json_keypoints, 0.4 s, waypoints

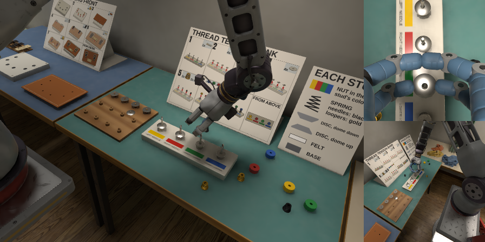R 645 -168 108, -1 50 -86, 100 2 0, 0, tips 18 -8 130, 18 4 130, -18 20 131, -18 -21 131. Base. Camera 120 -429 575, 68 40 -62, 55 -84 6
{"arm": {"points": [646.1, -228.9, 211.4, 635.3, -168.6, 107.7, 655.3, -168.2, 107.8], "thumb": [18.4, -8.1, 130.1], "index": [18.4, 3.8, 130.2], "middle": [-18.4, 20.2, 130.8], "ring": [-18.4, -20.7, 130.6]}, "base": [0.0, 0.0, 0.000]}

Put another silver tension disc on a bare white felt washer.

{"arm": {"points": [645.6, -231.7, 209.9, 635.6, -171.4, 106.2, 655.6, -171.2, 106.3], "thumb": [18.4, -5.2, 128.4], "index": [18.4, -1.1, 127.5], "middle": [-18.4, 14.5, 128.5], "ring": [-18.4, -14.8, 128.3]}}
